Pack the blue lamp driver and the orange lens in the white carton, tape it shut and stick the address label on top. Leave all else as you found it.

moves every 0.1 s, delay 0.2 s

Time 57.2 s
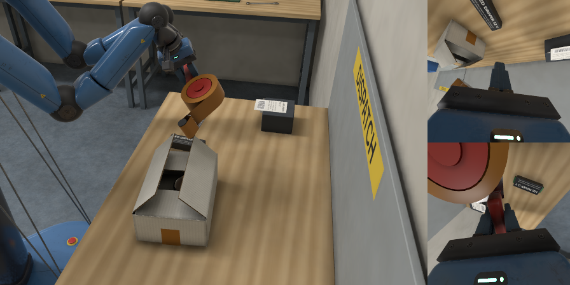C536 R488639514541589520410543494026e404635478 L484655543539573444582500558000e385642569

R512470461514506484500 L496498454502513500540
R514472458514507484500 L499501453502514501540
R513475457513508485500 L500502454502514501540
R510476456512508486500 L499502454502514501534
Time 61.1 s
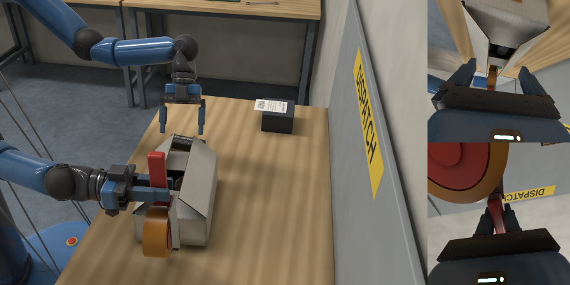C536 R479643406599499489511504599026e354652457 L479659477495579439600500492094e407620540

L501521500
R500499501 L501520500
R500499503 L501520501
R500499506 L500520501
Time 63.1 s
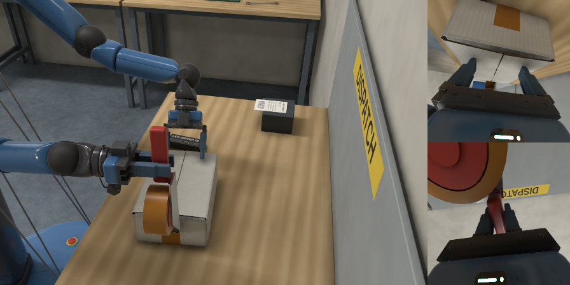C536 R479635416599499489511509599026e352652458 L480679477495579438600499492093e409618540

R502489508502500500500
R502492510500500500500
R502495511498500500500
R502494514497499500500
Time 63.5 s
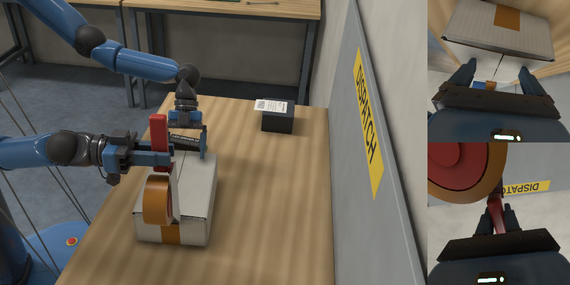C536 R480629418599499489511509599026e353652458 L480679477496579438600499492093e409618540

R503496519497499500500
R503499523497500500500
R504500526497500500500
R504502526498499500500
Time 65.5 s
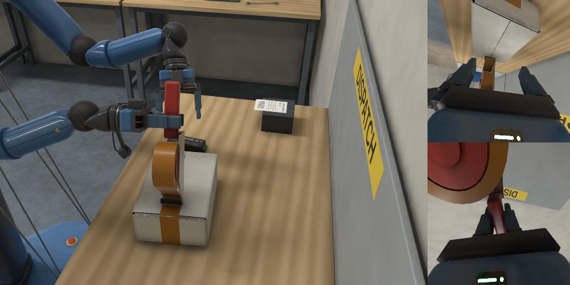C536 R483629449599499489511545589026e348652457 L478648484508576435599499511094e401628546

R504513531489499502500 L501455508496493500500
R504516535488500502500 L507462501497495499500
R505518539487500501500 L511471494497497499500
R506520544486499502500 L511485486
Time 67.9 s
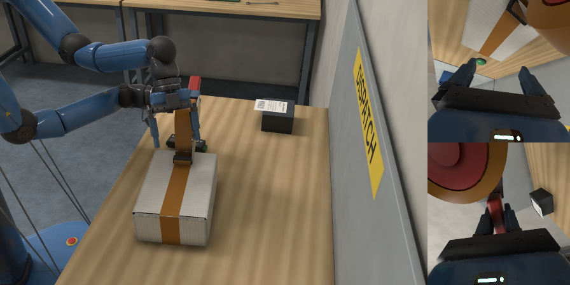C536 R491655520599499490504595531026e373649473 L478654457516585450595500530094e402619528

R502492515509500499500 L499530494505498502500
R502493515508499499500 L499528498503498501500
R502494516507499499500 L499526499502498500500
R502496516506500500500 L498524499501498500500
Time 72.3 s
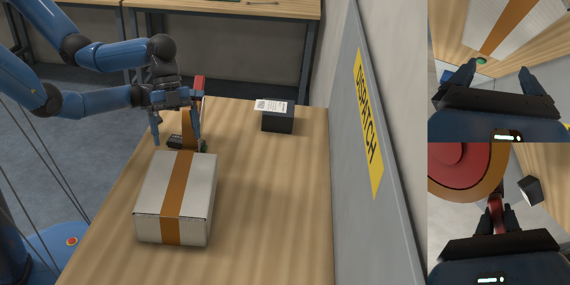C536 R494667541599499490504593537026e385640491 L479649459516582446596500529094e402620529

L503461529492502498500
L505463535494501498500
R500498500 L505464538495500499500
L504466540495499499500
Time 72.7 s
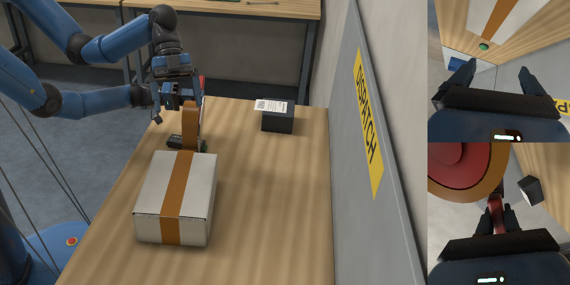C536 R494667541599500490504593538026e385640491 L480631470518573435596500526094e403623536

R499498500 L503470543494497498500
R499498500498501500500 L500475545494494498500
L497481548494491498500
R499496501 L496486550494489498500
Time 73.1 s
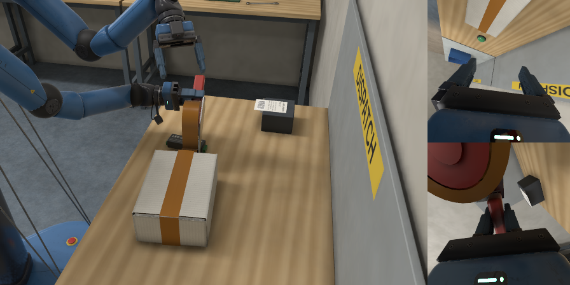C536 R494667541599500490504593537026e385640491 L482617489523567429595500530094e406623546

R499491501 L495490551494488498500
R499485501 L495490550494488497500
R500480500 L496492549494489497500
R500475500 L497494549495490497500
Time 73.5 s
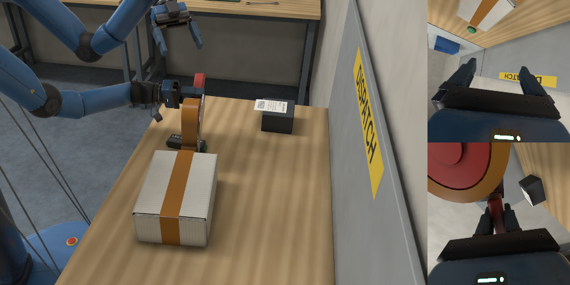C536 R494664541599500489504593537026e385640491 L481611511537559429589500546094e402630557

R500473501 L498495548497491498500
R499474501 L499496548497492498500
R499474501 L499497547497492498500
R500474502 L499497547498492498500
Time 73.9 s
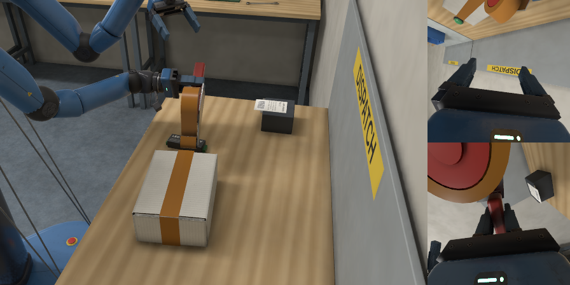C536 R494654541599500489504593537026e383641489 L480608533550553431581500559094e396635568

R500474502 L499496545498493498500
R499477501 L500497541498493498500
R499483500 L500498532499494498500
R500490500 L499499520499497499500
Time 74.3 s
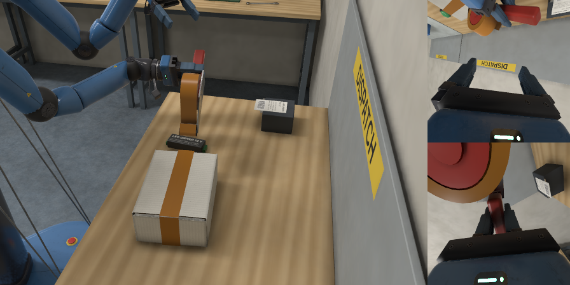C536 R494643542599500489504593537026e382642489 L480607554559548436573500568094e392636577

L499499509
R500498499 L500499502500499500500
hold
hold
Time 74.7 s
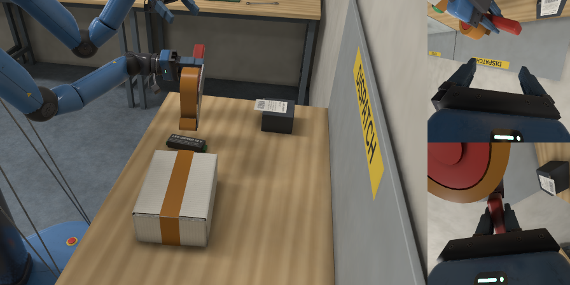C536 R494640542599500489504593537026e383642489 L480606562563547438571500571094e391637581

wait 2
R499499500
hold
R499499499
hold
R499499500
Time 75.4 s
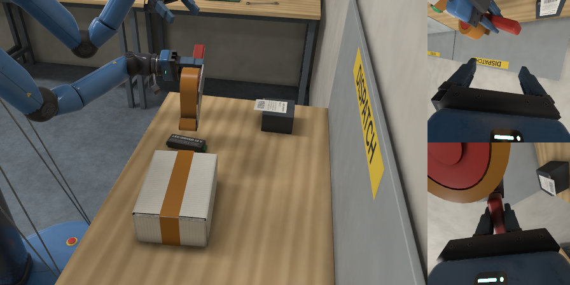C536 R494640542599500489504593537026e382642489 L480606562563547438570500571094e391637580

hold
B501500501
B505499502
B510497504
B516496507
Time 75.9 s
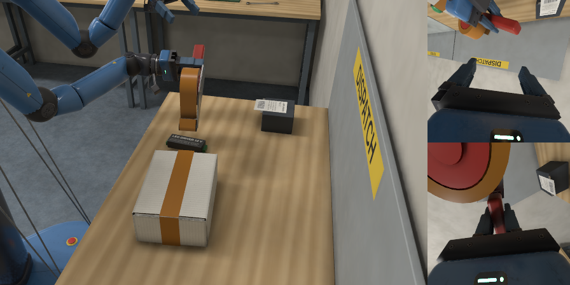C536 R494640542599500489504593537026e383642489 L480606562563547438570500571094e391637581

B521496509
B525495510
B528494512
B530493513
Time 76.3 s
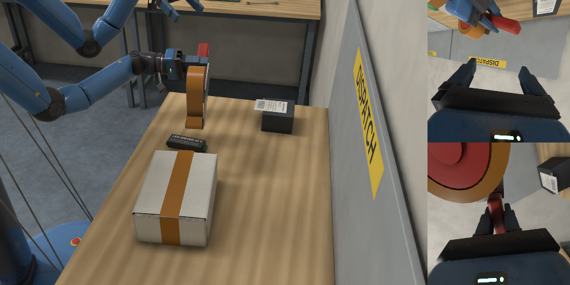C536 R500640545600499491504593537026e389642489 L485606564564547439569500573094e396637581

B532493514
B532493514
B532494514
B531494513
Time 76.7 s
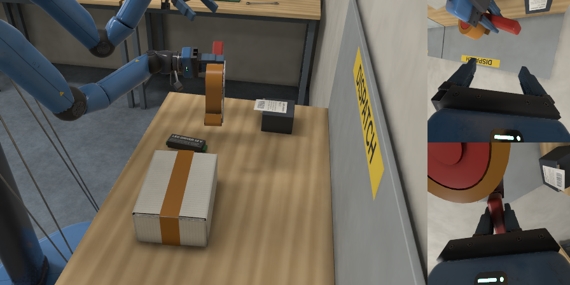C536 R512640550600500495502593537026e404642490 L497606569566547442566500575094e406637582

B529494513
B526494512
B522495510
B517496507
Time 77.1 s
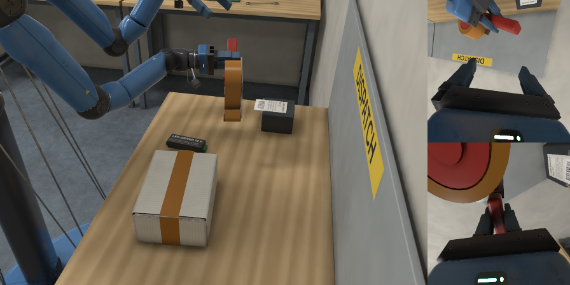C536 R525640557600500499501593537026e418642492 L508607575569547445563500578094e417637584

B512497505
B507498503
hold
hold
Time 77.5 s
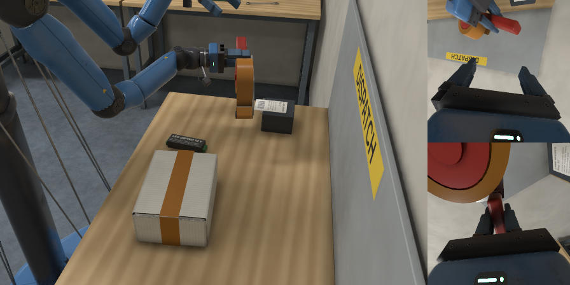C536 R532640560600500502500593537026e427642493 L515607578570547446561500580094e424637585

R499502492497504504500 L499506498496502499460
R501507483496508509500 L501515495490505498460
R505513472494513516500 L504527493483507498460
R507520461492517523500 L507537491476509498500
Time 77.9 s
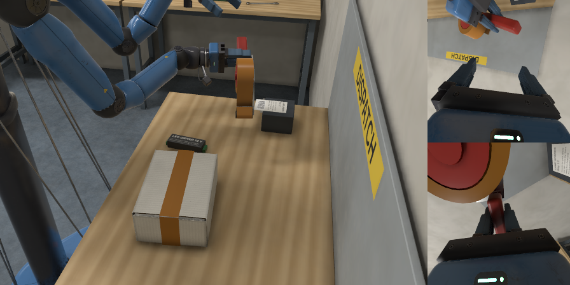C536 R532641559600502499498593536026e428642494 L515608578570545445561502579094e423637585

R506523456491516529500 L508543490471507498460
R504525454492513533500 L507544491469504499460
R502524454494509536500 L507544491468501501470
R501524455496506537500 L508544492468498503500
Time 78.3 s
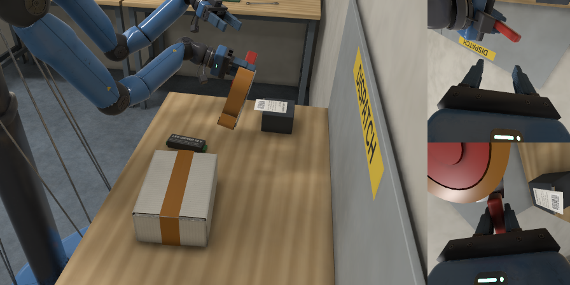C536 R534649544591533476475592531026e432640495 L518623574563521425570525566056e416642583

R501523456499501537500 L509545494468494506500
R501523457502496537500 L511546495469491510500
R501522458505492535500 L512548496470489513500
R501520460508489533500 L512549497471486516500
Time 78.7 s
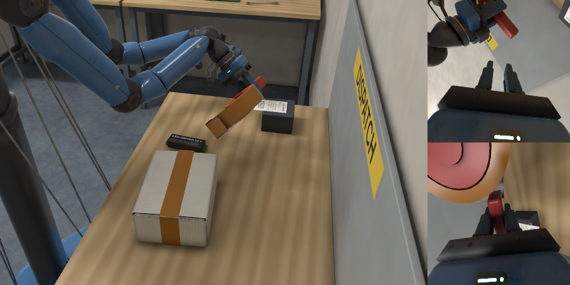C536 R535660524559574468433567531026e442637492 L522643571565486426567557548026e412644580

R501517463511486530500 L511551498473484519500
R500515467512485526500 L511552498475483522500
R499510475509487518500 L511551498477483524500
R499505484506491510500 L510547499480484523500
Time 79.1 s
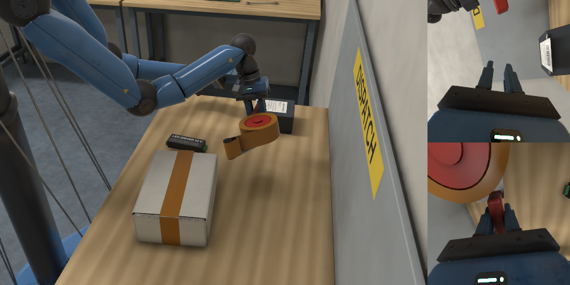C536 R536670507519597487405521523026e454633482 L528665570583475450541587526026e410646575

R500501493502496504500 L506537499486487519500
L503523500492491513500
L501511500496496507500
hold
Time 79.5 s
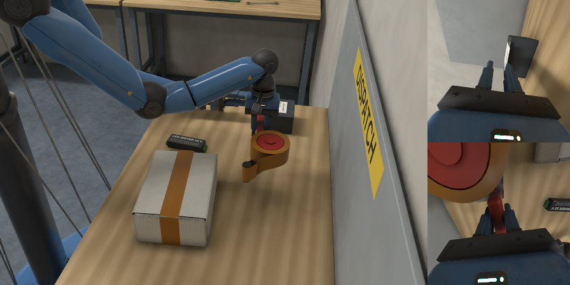C536 R536674499501600501400501510026e460630476 L532686569597495476506600504026e408647569

R499498500
R499498499499500500500
hold
hold
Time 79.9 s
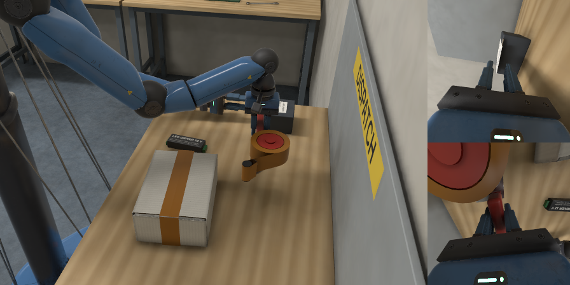C536 R536674499501600500400501510026e460630476 L532689569598500480500600500026e407648568

R500498500 L500499500
R501498500
L500498500
hold
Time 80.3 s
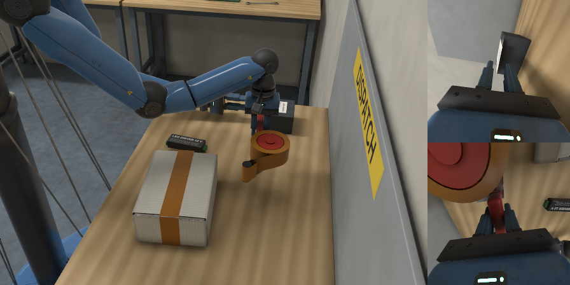C536 R536674499501600501400500510026e460630476 L532689569598500480500600500026e407648568

hold
hold
L502500499
L505500499
L508499498
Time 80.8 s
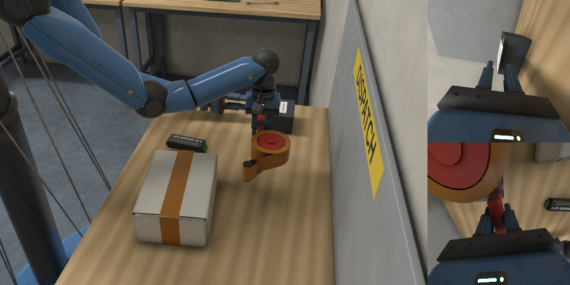C536 R536674499501600501400500510026e461630476 L533688569598500480500600500026e407648568

L511500498
L514500498
L515499497
L513500497
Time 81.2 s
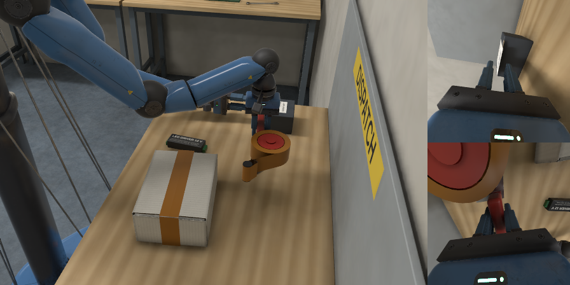C536 R536674499501600501400501510026e461630476 L536689568598500480500600500026e412646569

L512500497
L509500498
L506499498
hold
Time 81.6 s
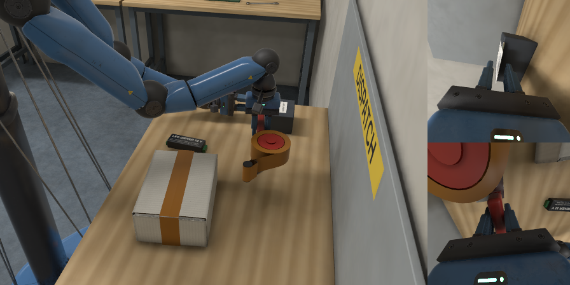C536 R536674499501600501400501510026e461630476 L542689567598500480500600500026e421642569

hold
hold
hold
hold
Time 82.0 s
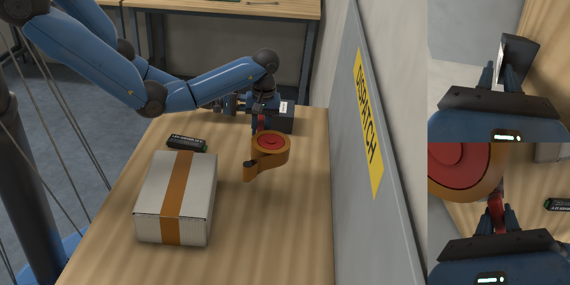C536 R536674499501600501400500510026e461630476 L544689566598500480500600500026e423640569

hold
L499501501
hold
L500499500
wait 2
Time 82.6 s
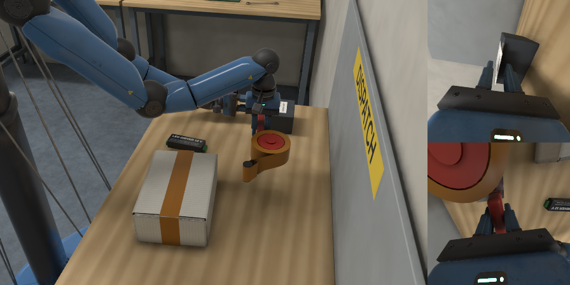C536 R536674499501600501400501510026e461630476 L544689566598500480500600500026e424640570

L499499500499500500474
hold
hold
hold
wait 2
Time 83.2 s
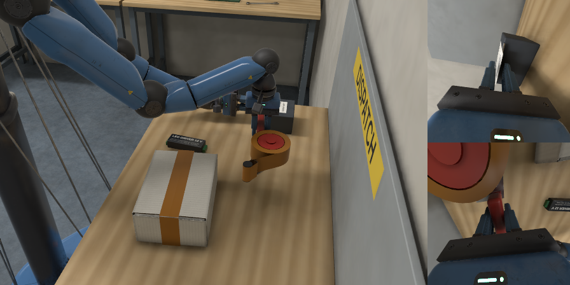C536 R536674499501600501400501510026e461630476 L544689566598500480500600499012e424640570

hold
hold
R499507500 L495499501
R499517500 L490497502500500500500
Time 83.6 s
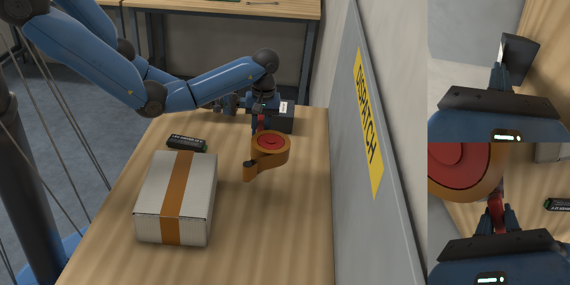C536 R536674499501600501400501510026e461630476 L544689566598500480500600500000e424640570

R499529499 L482493503
R500538499 L477486503
R499539499 L475480502
R499535499 L475475499500501498500
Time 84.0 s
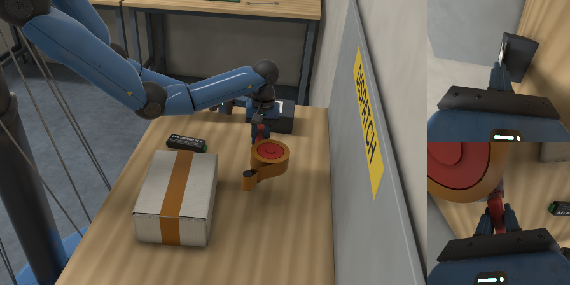C536 R537685499500600501400500510026e460631475 L539687567598500480500600500000e416644569

R499528499 L476473489499506495500
R500521500 L476473478498513491500
R500517500 L474474465498522488500
R500515500 L472476456499531487500
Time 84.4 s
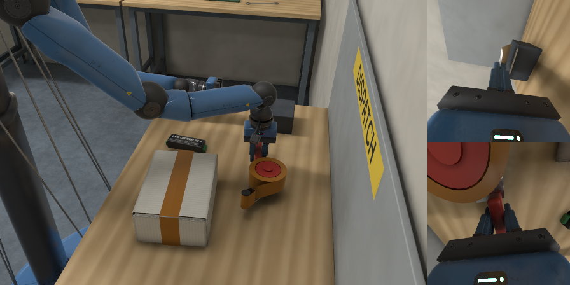C536 R536700499500600501400500510026e460631475 L528676564596496473504600499000e399650567

R500511500 L469478450501536490500
R500506500 L468480448504538495500
R499502499 L467482448509537502500
L466485450514534508500
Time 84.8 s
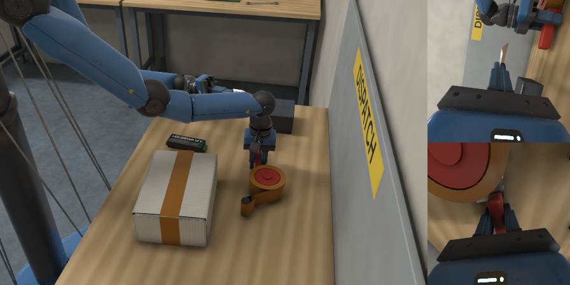C536 R537706499501600501400500510026e461629476 L515667545573483433517598493000e398650568

L468487453518529512500
L472489459521523515500
R500499500 L479492470518514513500
L486495481512508509500
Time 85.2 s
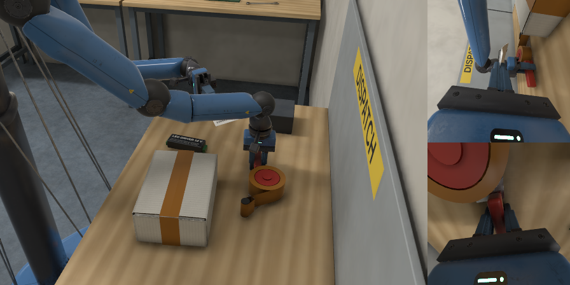C536 R536707499501600500400501510026e461629476 L501661524535509407503599511000e401649567

L492498490506504505500
L498498497
hold
hold
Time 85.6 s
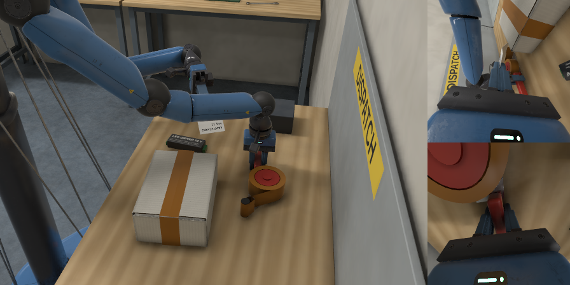C536 R536707499501600500400501510026e462629476 L496659517523528407493596527000e403649565

hold
hold
L500499499
L500499499500501500500
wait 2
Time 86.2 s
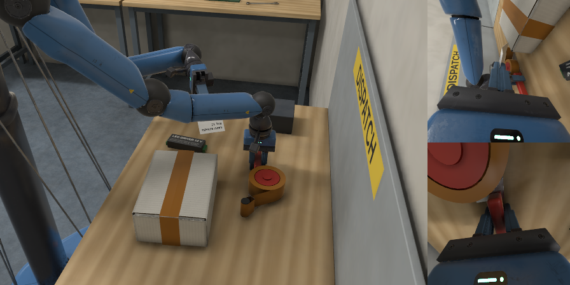C536 R536707499501600500400501510026e462629476 L496659517523527407493596526000e403649565

hold
R500500500500500500529
hold
hold
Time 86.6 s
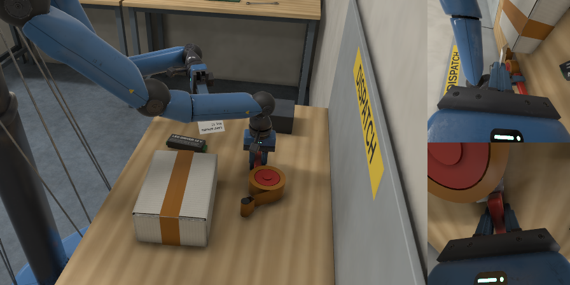C536 R536707499501600500400501510026e462629476 L496659517522527406493596527000e403649565

hold
hold
hold
hold
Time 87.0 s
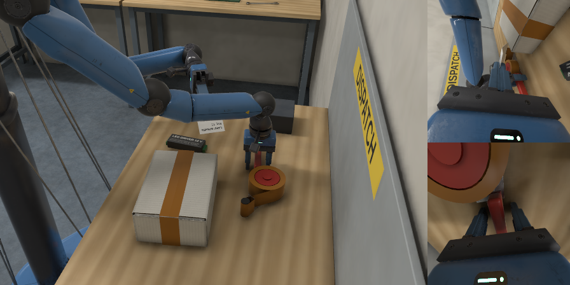C536 R537707499501600500400501510055e462629476 L496659517522527406493596527000e403649565

hold
R499495500
R499490500
R500483500
R500477500
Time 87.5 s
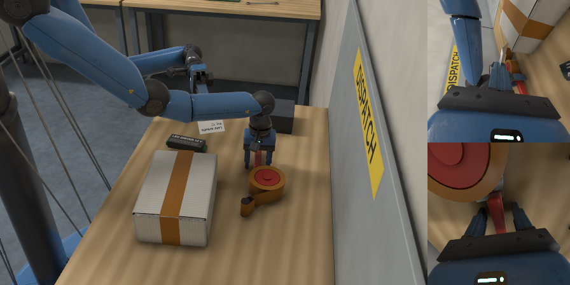C536 R536705499501600500400501510055e461629476 L496659517522527406493596527000e403649565

R500472500
R500470500
R500467500
R500465500
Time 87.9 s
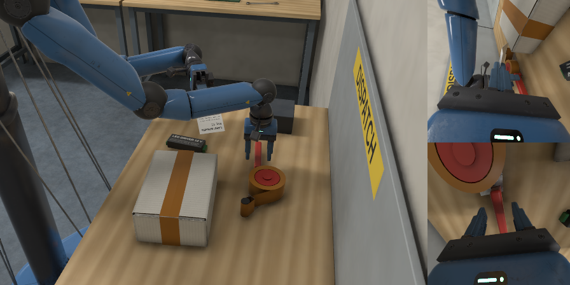C536 R536695499501600500400501510055e460631475 L496659517522527406493596527000e403649565

R500463500
R500463500
R500471500500500501500
R500481500
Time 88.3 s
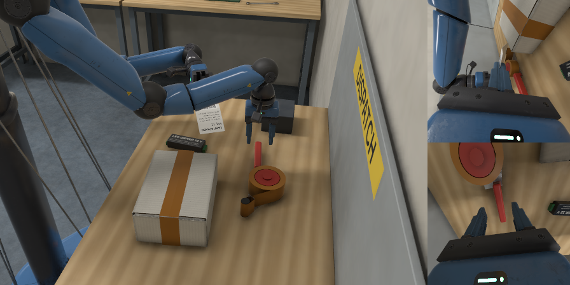C536 R536679499501600500401501510055e460631475 L496659517522527406493596527000e403649565

R500491500
R500497500
hold
hold
